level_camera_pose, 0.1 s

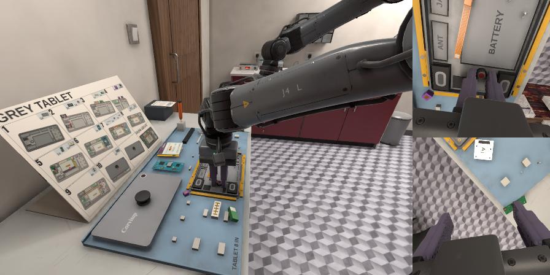R 200 251 710, -19 96 -19, -71 0 70, 94. L 33 366 426, 3 100 -1, 97 -3 -23, 17. Base. Camera 395, -1 47 88, 100 1 0
R550563428481596481429500570094 L508591356503600499597497477017 B500500500

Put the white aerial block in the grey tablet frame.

L508588355503600499597497477027
